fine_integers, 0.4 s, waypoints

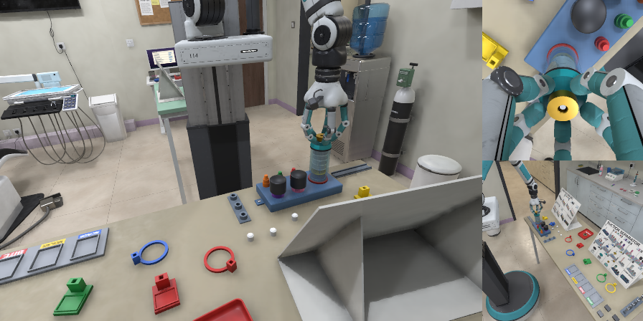R 457 283 1032, 0 0 -100, -100 5 0, 36, tips 0 -26 147, 25 -8 146, 16 21 146, -15 21 146, -25 -8 147. Base. Camera 1064 8 1319, -87 7 -48, 12 99 -7
45709,28257,103206,21615,-22759,-66,3587,0,-2609,14668,2451,-791,14640,1570,2096,14613,-1500,2066,14629,-2487,-778,14676,0,0,0

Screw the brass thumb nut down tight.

45692,28299,103196,21700,-22658,-65,2620,0,-2092,14669,2051,-691,14640,1270,1796,14613,-1197,1713,14631,-1987,-678,14676,6,-3,0
